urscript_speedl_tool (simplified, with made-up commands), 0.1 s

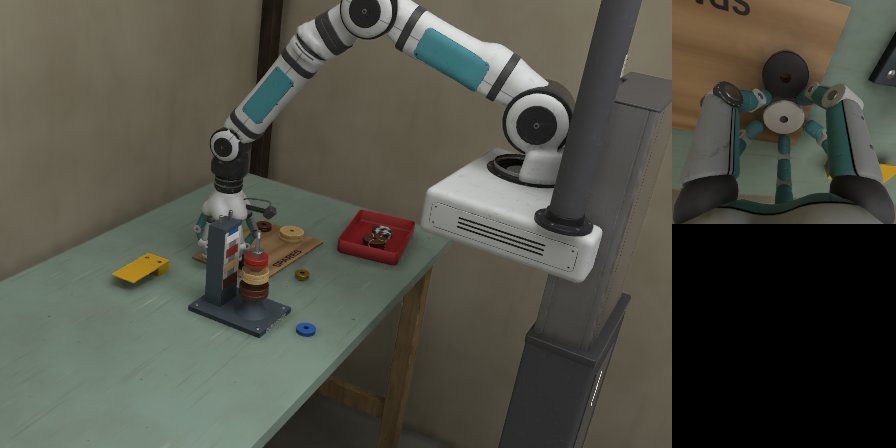R -155 762 1488, 0 100 0, -95 0 -32, 58, tips 0 -37 146, 35 -11 147, 22 30 147, -22 30 147, -35 -11 147. Camera 789, 5 41 91, 99 -12 0

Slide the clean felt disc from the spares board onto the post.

speedl(in_tool([0.000, 0.000, 0.000, 0.00, 0.00, 0.00]), a=5)
rq_move(161)
set_thumb([0.000, 0.000, 0.000])
set_index([0.000, 0.000, 0.000])
set_middle([0.000, 0.000, 0.000])
set_ring([0.000, 0.000, 0.000])
set_little([0.000, 0.000, 0.000])
